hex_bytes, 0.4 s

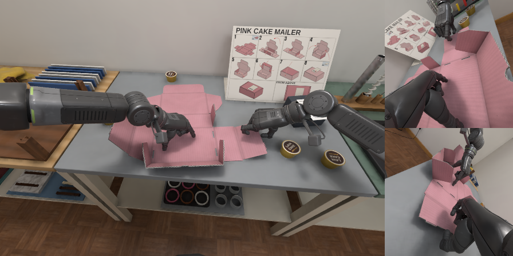R 228 482 398, -8 97 22, -99 -10 12, 23, tips 17 21 105, 16 75 108, 7 43 75, -10 40 66, -21 39 59. L -40 492 379, 1 100 1, -86 2 -51, 74, tips 14 16 121, 15 -102 125, 6 -44 74, -9 -40 66, -21 -39 59. Base. Head -3 39. Camera 1265, 0 74 67, 100 -1 0

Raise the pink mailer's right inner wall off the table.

8267848E48218067F5BF07F77EB81880080080080080080080080080080080080080080080080080080063B8077EA807800800800800800800800800800800800800800800800800800
